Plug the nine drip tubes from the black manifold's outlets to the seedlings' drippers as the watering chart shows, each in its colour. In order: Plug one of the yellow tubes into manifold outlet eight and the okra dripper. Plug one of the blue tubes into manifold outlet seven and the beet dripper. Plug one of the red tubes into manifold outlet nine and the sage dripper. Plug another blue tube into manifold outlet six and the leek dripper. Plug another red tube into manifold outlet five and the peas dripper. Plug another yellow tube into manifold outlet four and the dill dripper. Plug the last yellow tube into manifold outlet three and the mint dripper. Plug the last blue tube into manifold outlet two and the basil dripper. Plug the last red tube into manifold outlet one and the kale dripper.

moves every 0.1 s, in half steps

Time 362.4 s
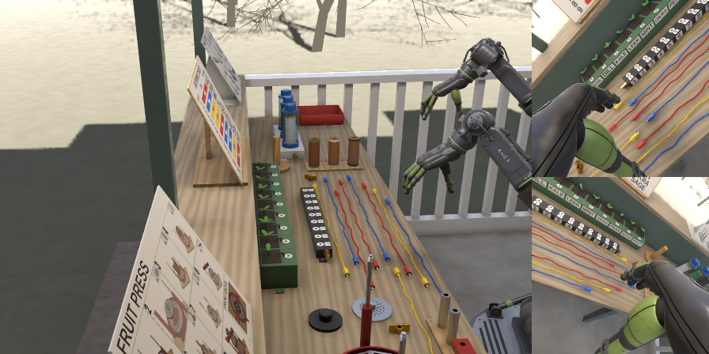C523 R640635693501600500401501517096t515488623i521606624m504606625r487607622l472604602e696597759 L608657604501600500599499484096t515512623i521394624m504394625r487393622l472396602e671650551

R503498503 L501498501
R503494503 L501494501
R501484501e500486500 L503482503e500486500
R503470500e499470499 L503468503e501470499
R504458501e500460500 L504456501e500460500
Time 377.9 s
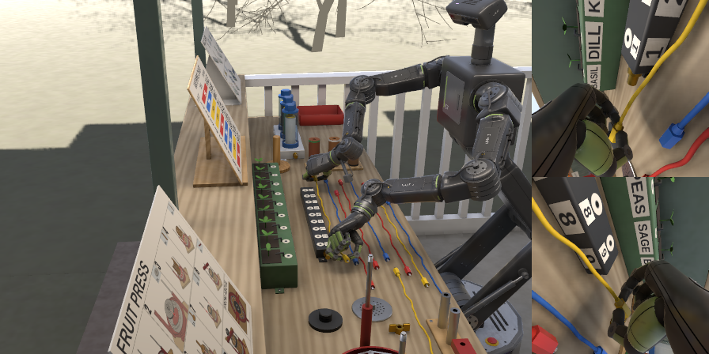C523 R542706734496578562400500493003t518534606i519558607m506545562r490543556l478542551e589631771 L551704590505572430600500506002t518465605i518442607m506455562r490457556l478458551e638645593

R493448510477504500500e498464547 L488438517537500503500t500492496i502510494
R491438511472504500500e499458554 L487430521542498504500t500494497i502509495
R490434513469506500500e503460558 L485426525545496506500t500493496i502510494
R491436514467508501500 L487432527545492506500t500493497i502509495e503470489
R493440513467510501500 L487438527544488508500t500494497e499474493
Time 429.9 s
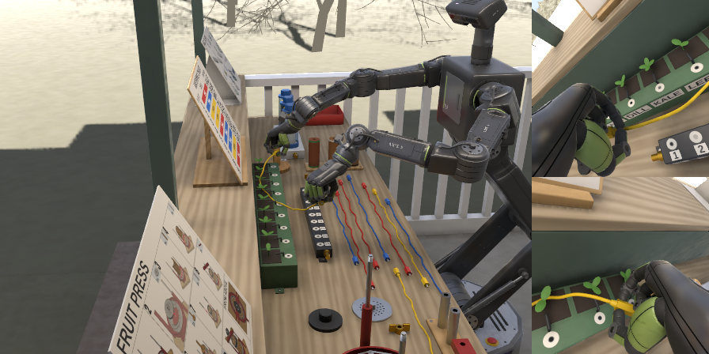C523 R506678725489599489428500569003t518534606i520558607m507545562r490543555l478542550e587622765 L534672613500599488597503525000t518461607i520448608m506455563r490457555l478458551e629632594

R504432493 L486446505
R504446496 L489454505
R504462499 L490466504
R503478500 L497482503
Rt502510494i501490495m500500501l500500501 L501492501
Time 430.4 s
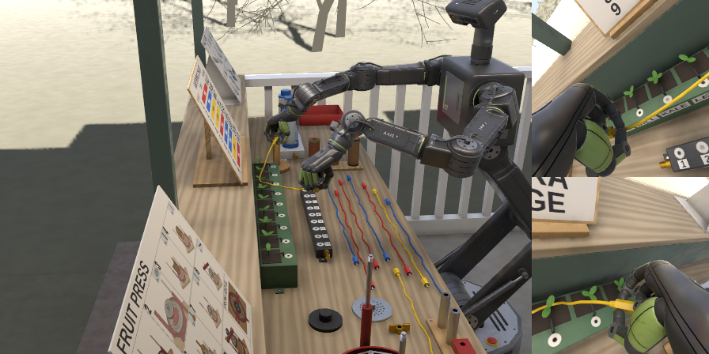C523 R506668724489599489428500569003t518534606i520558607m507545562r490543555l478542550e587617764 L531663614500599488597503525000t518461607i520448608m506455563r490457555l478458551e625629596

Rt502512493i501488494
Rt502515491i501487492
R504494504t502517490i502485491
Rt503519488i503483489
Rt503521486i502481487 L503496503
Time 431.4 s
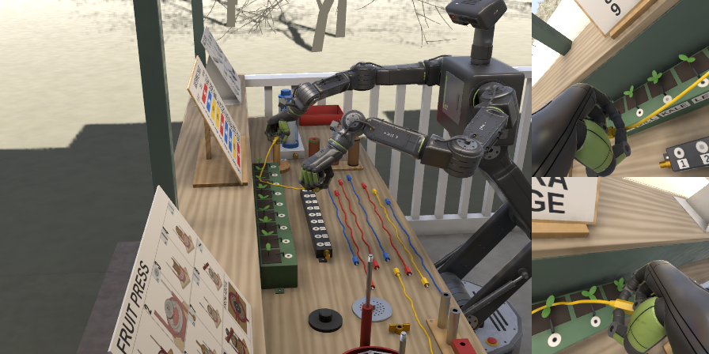C523 R506668724489599489428500569002t518534606i518557607m507545563r490543555l478542551e587617765 L531663614500599488597503525000t518461607i520448608m506455563r490457555l478458551e625629596

R500526500489510511500
R501540499486516517500t502519487i504483489l501500500e500526506
R499548499484520521500t501514491i503487492m500500499e501530504
R493550496484520521500e503534494
R487546496484518518500
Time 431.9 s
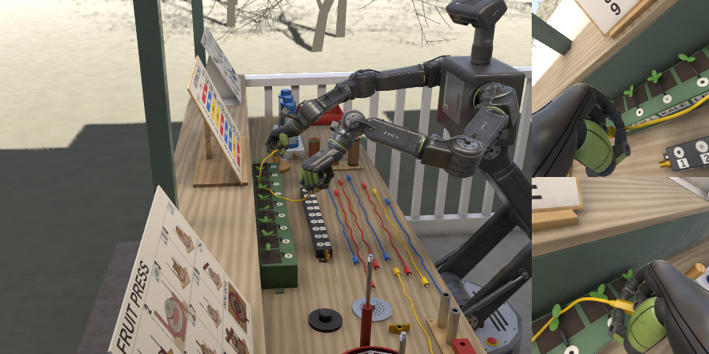C523 R503680722470593479440499580002t518535606i518557607m507545562r490543555l478542551e588624767 L532663614500599488597503525000t518461607i520448608m506455563r490457555l478458551e625629596

R483532494488514514500t501512493i502489494
R482524495493512510500t501509495i502492496
R479518495494508508500
R477516497493506507500m500500501
R482510498494506506500
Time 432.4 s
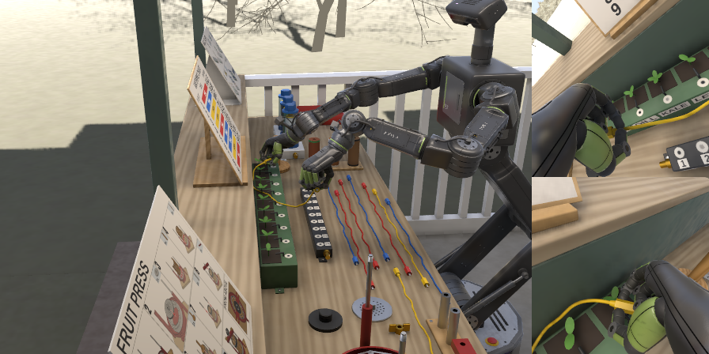C523 R497687721460589475448500585002t518534606i519558608m507545562r490543555l478542551e589630758 L532663614500599488597503525000t518461607i520448608m506455563r490457555l478458551e625629596

R489506500t501510494i501490495
R496502501500502503500t501509495i501491496
Rt501511493i501489494
Rt501513492i502488493
Rt501514491i502487492
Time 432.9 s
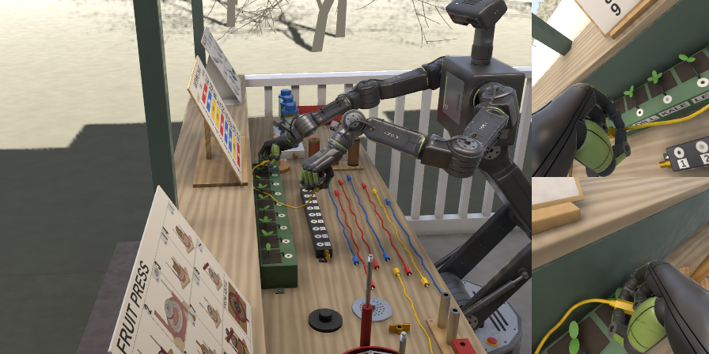C523 R495688720459588476449500586002t518534606i521557608m507546563r490543555l478542551e590631754 L532663614500599488597503525000t518461607i520448608m506455563r490457555l478458551e625629596

hold
hold
hold
hold
R504488501496500504500
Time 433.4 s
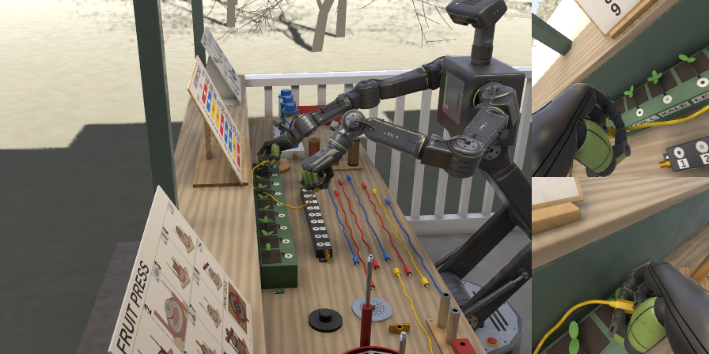C523 R495687720459588475449500586002t518535606i520557607m507546562r490543555l478542551e590631754 L532663614500599488597503525000t518461607i520448608m506455563r490457555l478458551e625629596

R506478503493498510500
R506470506491498514500
R507466507490498515500
R507462504488496517500
R507464504488496517500e495490538
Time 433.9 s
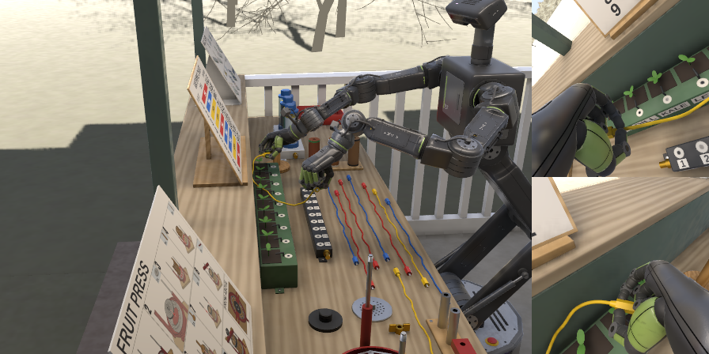C523 R496679720448578467447500585002t518535606i520557607m507546562r490543555l478542551e588629767 L532663614500599488597503525000t518461607i520448608m506455563r490457555l478458551e625629596

R506470503491498514500e500488528
R503478503494498511500
R503488503
R504494501499500501500
R503498503
hold
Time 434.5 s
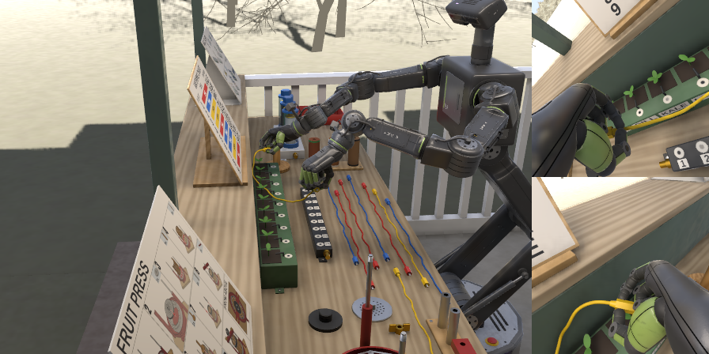C523 R496675720443574464446500584002t518535606i520557607m507546562r490543555l478542551e588627772 L532663614500599488597503525000t518461607i520448608m506455563r490457555l478458551e625629596

Rt503514492i501487493
hold
hold
R501498504
hold
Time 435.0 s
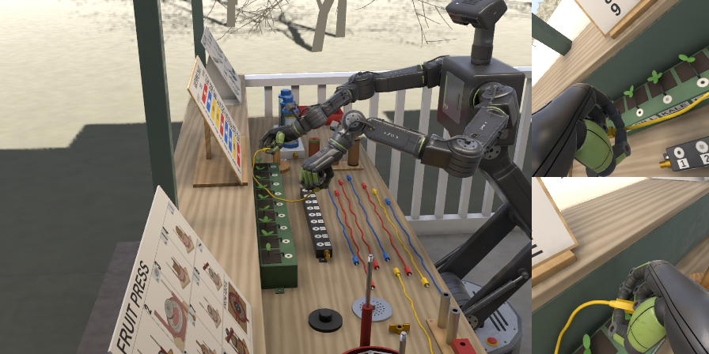C523 R496675721443574464446500584002t518534606i521557607m507546563r490543555l478542551e588627772 L532663614500599488597503525000t518461607i520448608m506455563r490457555l478458551e625629596

hold
hold
R518496505503490497500 L510504499501502499500
R535494508507476493500 L520514497503504500500
R549492514511466489500t503515491i501486492 L528520495504506499500
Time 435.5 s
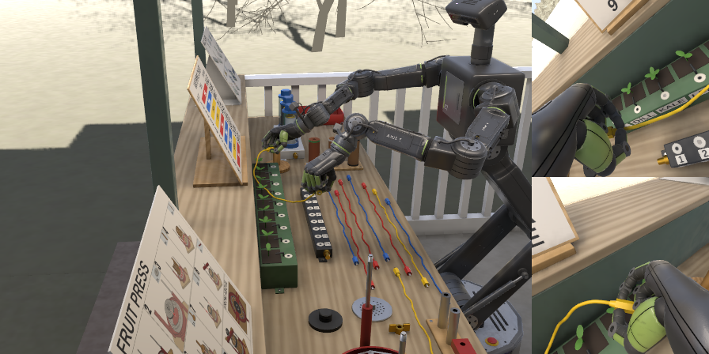C523 R499675721448576461439499579002t518534606i521557607m507545563r490543555l478542551e589626778 L533665613500599489597503523000t518461607i520448608m506455563r490457555l478458551e627630595

R559492515514460486500 L533522491506506497500
R563494514516458485500e512476564 L533526488504506499500
R563500514516458485500t503518489i503485491e513476557 L531530486501508499500
R568510518519458488500t503519488i504483490e516482554 L530532482499508499500
R573520521520458489500t503520487i504482489e520488555 L530534479496508499500
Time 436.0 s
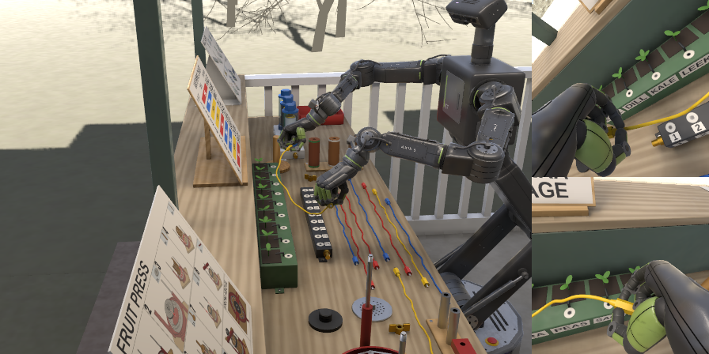C523 R519676725477589460412498547002t520535605i518557607m507545563r490543555l478542551e592621796 L542674609501600491599501516000t518461607i520448608m506455563r490457555l478458551e636631589

R576526524521460490500t502519488i503484490e520490550 L529536478493508498500
R576530524521462490500i504483489e519490543 L527538476490508498500
R573532524523462492500t502520487i504482488e518492536 L524536476487508498500
R568542521526464492500e514498526 L523542478487508498500
R553554518527468493500t501516490i503485491e504502507 L520554478486506500500
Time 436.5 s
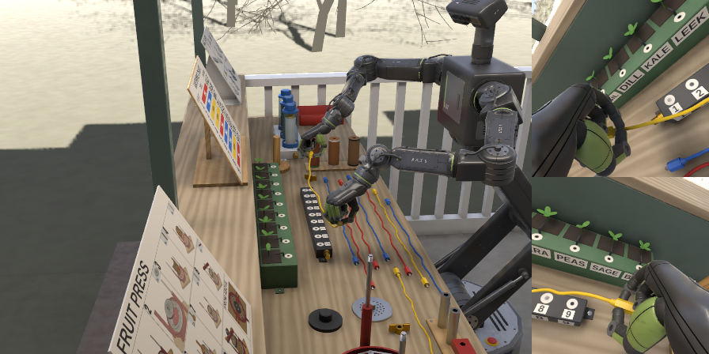C523 R538685731494596474401499516002t520535605i518557607m507545563r490543555l478542551e598619808 L548684602501598482600500509000t518461607i520448608m506455563r490457555l478458551e644632586

R541568513528474495500t501514492i503487493e495512489 L520570475482506498500
R525576509530480496500e486520471 L516576476482506498500
R514578506528484498500t500510495i502491496m500500499e485524467 L513578479483504500500
R510568504518488499500t500508495i501492496e489528472 L509570486487502501500
R507554504511494500500e493524479 L506554492492502500500
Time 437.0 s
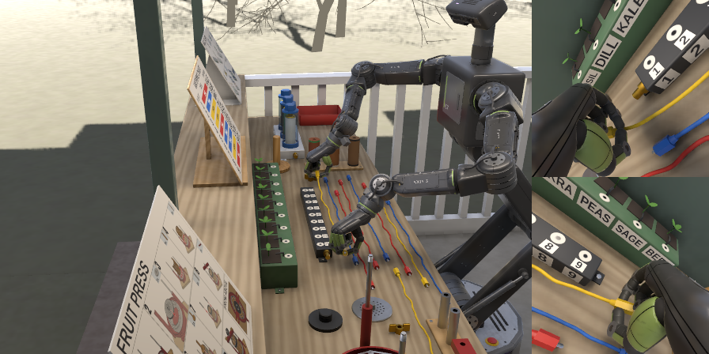C523 R545707734501600498400501497002t519535606i518558608m507545562r490543555l478542551e595624802 L552706595501594467600500504000t518461607i520448608m506455563r490457555l478458551e645638587

R503544506 L504544496
R503540503 L503540497
R501532504 L501530499
R501522504t500506497i501493497m500500501 L501520499t501489493r500500501
R501510501t500502499i500498499m500500501 L503510500t501494496i501505496m500501503r500501502l501501502
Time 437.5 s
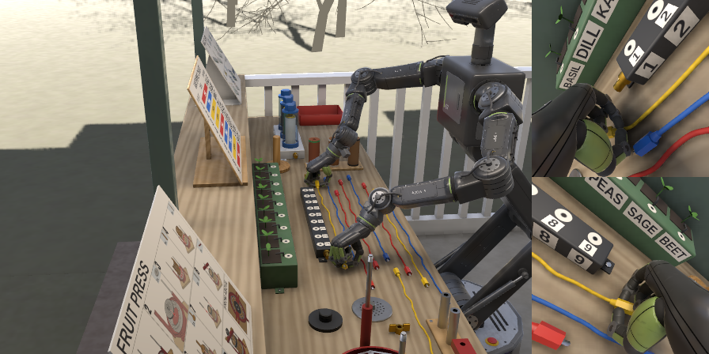C523 R545716735501600500400501496002t519535605i518558608m507545562r490543555l478542551e595630799 L552715594501594466600500504000t518461607i520448608m506455563r490457556l478458551e644642589

Rt500499500i500501500m500500499 Lt500504499i499493499m500502507r500503505
Rt500497500i500503500m500500499 Lt499511500i497485500m500501507r500501506l501503507
Rt500494500i499504499 Lt500512501i497484501m500501508r500501505l500502504
Rt499491500i499509499m500499505r500498504l500498504 Lt499511502i497486501m500500506
Rt498494501i499507499m500498508l500499503 Lt500507501i499494500r500500502l500500502
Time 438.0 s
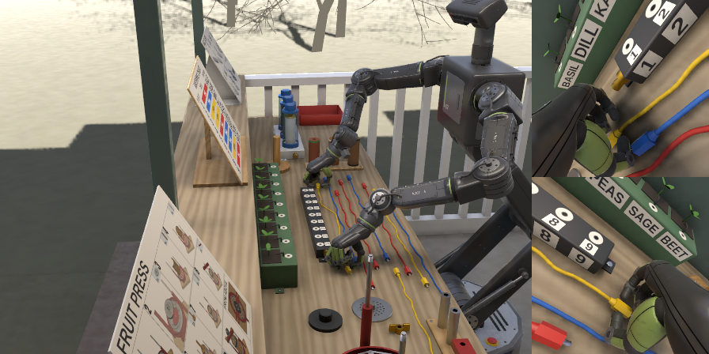C523 R545716735500600500400500496011t519529605i518563608m507545562r490543556l478542551e595630799 L552716594501594466600500504012t517472607i517432608m506457573r490459562l478461556e644642589

Rm500500507r500498507l501498506 Lt500505500i500499500r500500502
Rt499500501i500501500m500500506l501500503 L501498501i500502500r500500502
Rm500500505r500500502l500500503 Lt500498499i500502499r500501502l501500502
R501496501m499499505r500500502l500500502 Lt500493498i500504498m500500497r500501500l501500499
Rr500500502 L501496501i501504498r500500497l501499497
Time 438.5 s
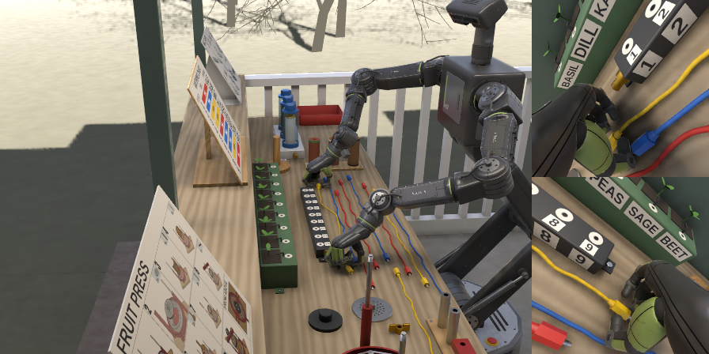C523 R545716735500600500400500496015t518526607i517568607m506544574r490541563l478540558e595630799 L552716594502594466600500504012t517472606i517433606m506457573r490460565l479461558e644642589

Lt501494498m500500497r500500497l501500497
Rr500500502l501500501 Lt500504501i500498502m500500502r500500502l500501502
Lt500504502i499498502r500501503l500500502
Lr500500502l500500502
R501496501l500499501 L501494501r500500501l500500501
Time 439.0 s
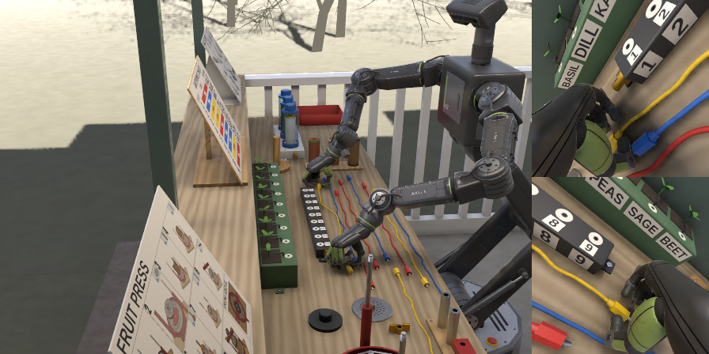C523 R545716735500600500400500496015t518526607i517568607m506543574r490541565l479540559e595630799 L552716594501594466600500504014t517473607i517433608m506457574r490460565l479461558e644642589

R501488501 L501488501r500500501
R501478501503500500500 L503482503t500499500i500501500
R503474497514500500500t500504499i501497499m500500499l500500499 L503476503494500500500t500496499i500503499m500500499r500500499l500500499
R503474494527500502500t500501500i499500500m501500500l501500500 L501474501489500500500t500499500i500501500m500500501r500500501l500500501
R503478492538500502500t500504499i500496499m500500499r500500499l501500499e473474435 L500478500480500500500
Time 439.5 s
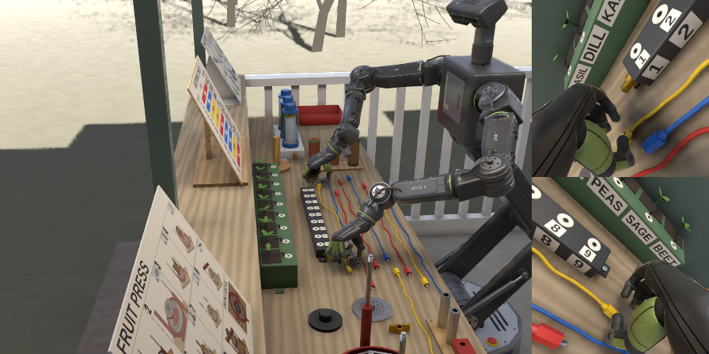C523 R545711734500599514400500496012t518528606i517567607m506543574r490541566l479539559e593627796 L553711594502592460600500504011t517471606i517434607m507457574r490460566l478461559e644641589

R502486490542500501500t500507498i501493498m500500497r500500497l501500498 L501482501475500500500t500501500m500500501r500500501l500500501
R502488487542500501500t500509497i501491497 L503484503472500500500e483502508
R502490490542500504500t500498501i500502501m500500502r500500501l500500501 L503486503470500498500
R503490492542500504500i499505502m500500502e493518429 L500486503470500498500
R503492492541500502500e498528435 L501488501472500500500
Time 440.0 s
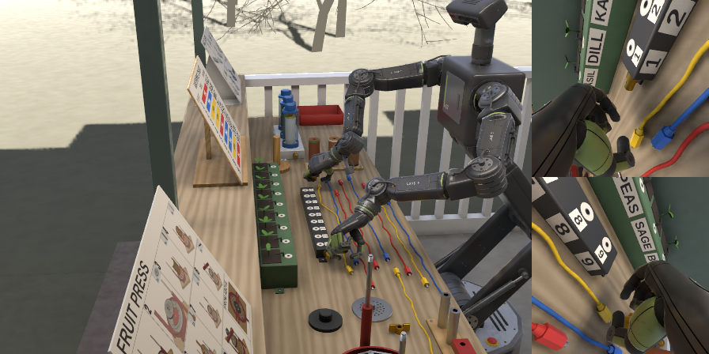C523 R545708733498586552400500496010t518530606i518565607m506543573r490541565l479539559e588625776 L552707593502578437600500504012t517472606i517434608m507457575r490460566l478461560e641642591

R504494493534500501500m500500501r500500501e500518439 L501490501476500501500
R503494494524500502500 L503492503483500500500
R501496499513500502500 L503494503490498498500
hold
hold
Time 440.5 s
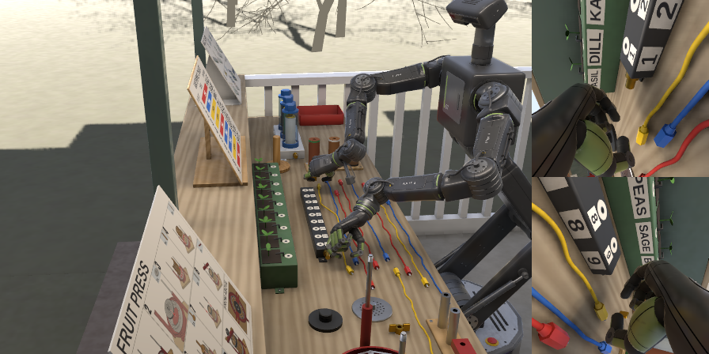C523 R545707732498577564400500496012t518528606i517566608m506543574r490540566l479539559e588628766 L553706593503571429600500504012t517472606i517434608m507457575r490460566l478461560e638644593

hold
R503510506504508499500 L504520490499482499500
R505522511508514500500 L506540483497468500500
R505532511510518499500 L502538490497476500500
R504534513508516500500 L497522497
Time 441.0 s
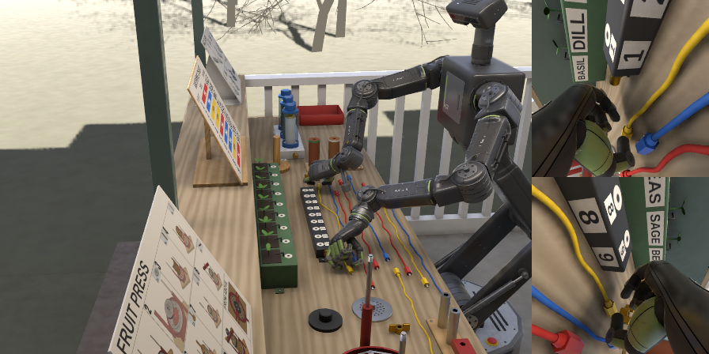C523 R546712734505573569400501507012t518528606i517566608m506543574r490540566l479539559e589633762 L553713590515569430598500520012t517472606i517434608m507457575r490460566l478461560e634649597

R506528509507510502500 L490512498
R504522504 L484506498
R501514501500502500500 L486508500
R500512503t501505500i501495500 L492512500t500495500i500505500
L496510501
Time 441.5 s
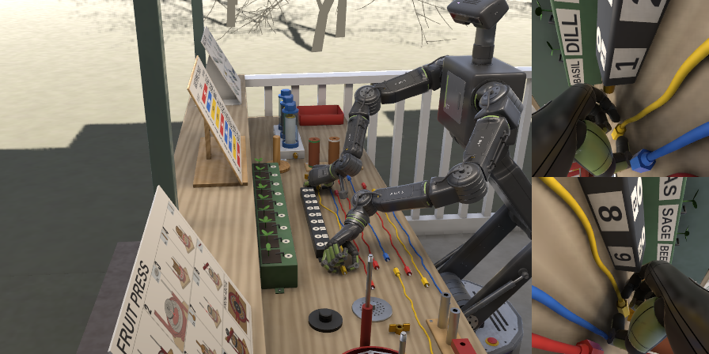C523 R546716735507571570401499511010t516529606i518565607m506543574r490540566l479539559e591637758 L550715589514569429598501520009t516470606i518436607m507457575r490460566l478461560e632651600

Li500504501
Ri500496501 Li500504500
Ri500496501 Li500504500
Lt501503500i500500501
Rt501497500i500495500 Lt502495497i502507497m500500498r500500498l501500498
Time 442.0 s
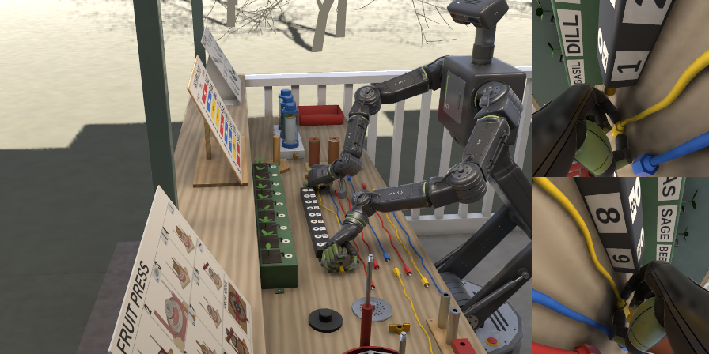C523 R546716735507571570401499511005t517533606i518563608m506543574r490540566l479539559e591638758 L549715589514569429598501520006t517469606i518439607m507457574r490460566l478461560e631651601

Lt503486492i503514492m500500497r500500497
Ri501495500 Lt503480489i504519488m500500497l501500497
Rt501503499i500497499 Lt502483491i503517490m500500497r500500497l501500497
Rt502512496i502490495m500500498r500500498l500501498 Lt501483492i503519490m500500497r500500497
Rt503519491i504483490m500500497r500500497l501500497 Lt502483492m500500497r500500497l501500498
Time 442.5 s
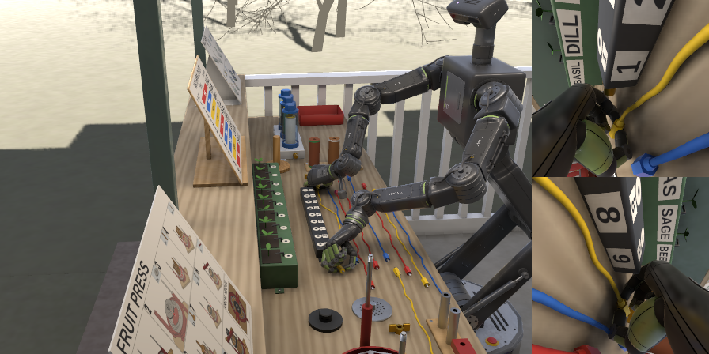C523 R546716735507571570401499511002t517534605i518560606m506543573r490541565l479539558e591638758 L549715589514569429598501520000t518464604i519440607m507457570r490460562l479461556e631651601

Rt503520489i504481489m500500497 Li504519489m500500497r500500497l500500498
Rt503519490m500500497r500500497l501501497 Lm500500497r500500497l500500498
Rm500500497r500500497l501500498
R507510502t503519489m500500497l500500498 L506508503i504519488m500500497r500499498l500499498
R507506502i504480488m500500497r500500497l500500498 L506506503
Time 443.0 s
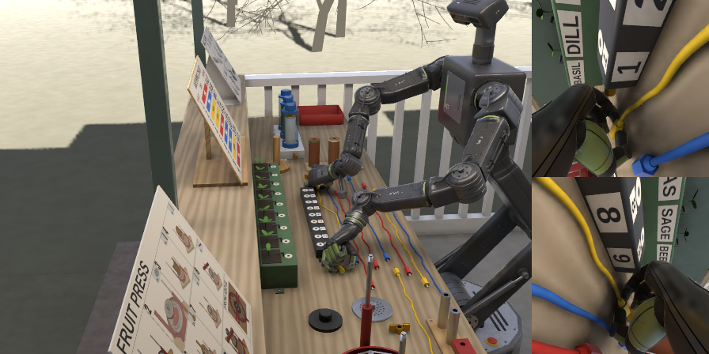C523 R546716735507571570401499511001t517535605i518561607m506543568r490540561l479539555e591638758 L549715589514569429598501520000t518464605i518441607m507457565r491460558l479460553e631651601

R506492500 L506490506
R507474499m500500497r500501497l500501498 L506472506i504519487m500499498r499499498l500499499
R504458499t503520487i504479487m500500497l500501498 L503456506t501485491i504518488
R503456500t503516490i503483489m500500497r500501498l500501498 L504456507t500489494i503514491m500499498l500499499
R503472500t502512493i502487492m500500497r500501498l500501498 L504472504t499494496i502510494m500499498r500499498l500499498
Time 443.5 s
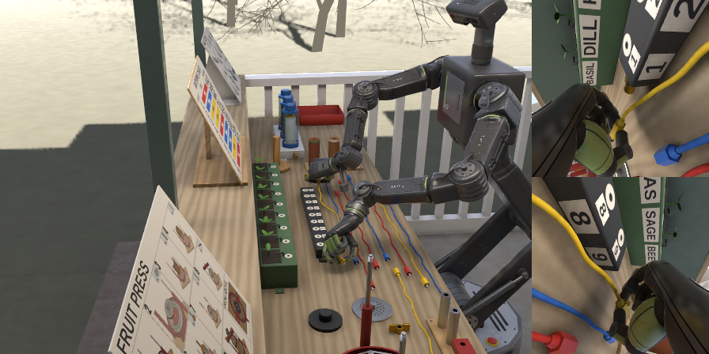C523 R546708734507571570401500510001t517535606i518560608m506543564r490541557l478541552e590633760 L550707590514569429598500520001t519464605i518441607m507456563r490459556l478459551e632648598

Rt502509495i502490494m500501498r500501498 Lt499495497i502509495m500499499l500499499
Rt501509495i502490495l500501499 Lr500498499
Rm500502499r499501499
R501498501
hold
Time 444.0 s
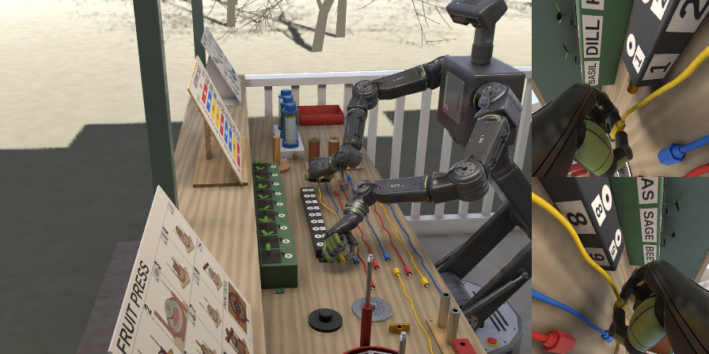C523 R546708734508571570401500511002t518535606i519559608m506545562r490542555l478542550e589633760 L550707590515569430598500520002t518465605i519441607m507455562r490457555l478458550e632648598

R500488503496498501500 L500486506507502502500
R496474507487494501500 L496468507517506503500e509474480
R491456511477492500500 L491448511528510503500
R491444514470492501500 L490434518538512505500t500493497i502510494m500500501
R490436515463492502500t501510494i502489494m500500501r500501500 L488426522542508509500
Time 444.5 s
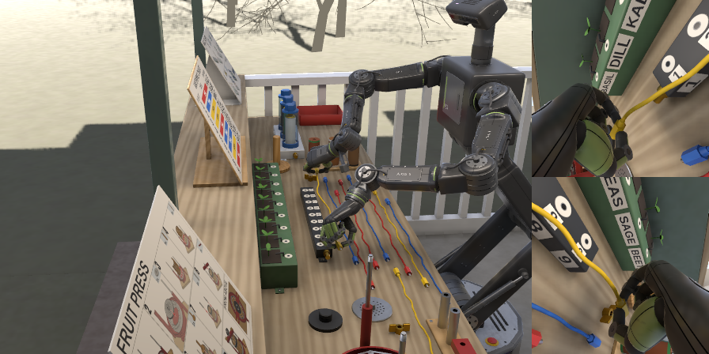C523 R544698735503583556400501504003t518535606i519559608m506545562r489543555l478542550e588625772 L547696594507585447599499513002t518465605i519441607m507455562r490457555l478458550e636641593

R488436514462494504500t501509495i502490495 L488426522544504511500t500491496i502512493
R486438514462498504500t501511493i502488493 L490432524544498511500i501511493
R487444513463504505500t501511494i501489494e514474567 L490440524542492509500t499493497i500509495
R490448513465508504500t501509495i500491494e516476560 L490446527541486511500t499494497i500508495
R489450511465510504500 L491448528538480511500
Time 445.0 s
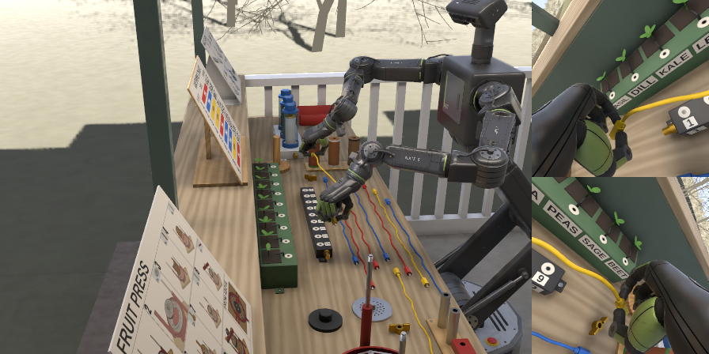C523 R540684737500597524400498507003t517535606i520559608m506545563r490543556l478542550e591617793 L543681602500599485598503521002t517465605i518441607m507455563r490457555l478458550e640634589

R491454511463514505500 L492452530538478511500
R490454510465516507500 L490452532538476511500
R490460510466518505500 L485460539534474509500
R490462510467520504500 L478464546531472509500
R491466508469522505500 L468468556528470512500e464506521
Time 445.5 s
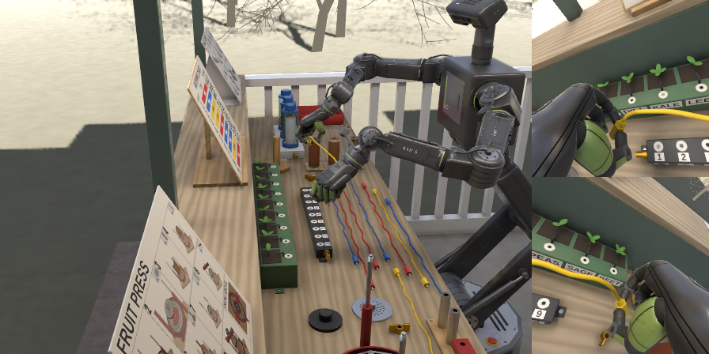C523 R536672738496600492403498525003t517535606i519559608m506545563r490543556l478542550e596616805 L538670614490598516589502545002t517465605i518441607m507455563r490457555l478458550e637635590

R491468508470524507500 L454474570525464512500
R490472507473526509500 L443482585520460512500
R491478506476530510500 L438488594515460510500t500493497i502510494
R491484503480532508500e497504494 L440494599513462510500t501491496i503512493
R493488498483534508500e493504487 L450502607511466511500t501488495i503514491
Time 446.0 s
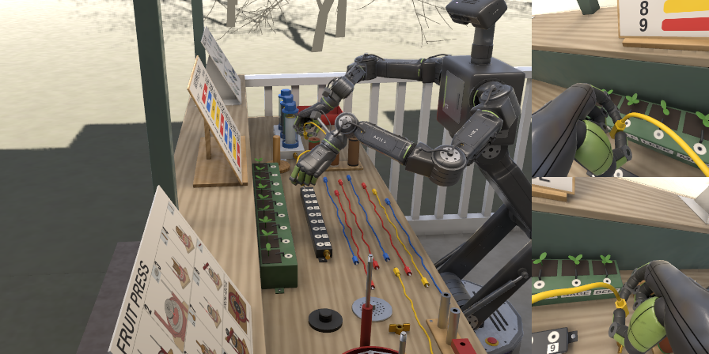C523 R533666738483595472414499551003t517535606i519559608m506545563r490543556l478542550e598618808 L521666638472593525567500574002t517465605i522442607m507455563r490457555l478458550e619640605

R500494492484534510500e492506486 L464510610510472513500t501486493i502515489
R509498480481532512500 L477520611510480513500t501490496i498511493m500500499
R516500471481526515500 L484524613511484514500t502494498i500508495e463526574
R523508464483520514500 L488528614510486516500e470524576
R525516462486516514500 L488528606512488519500
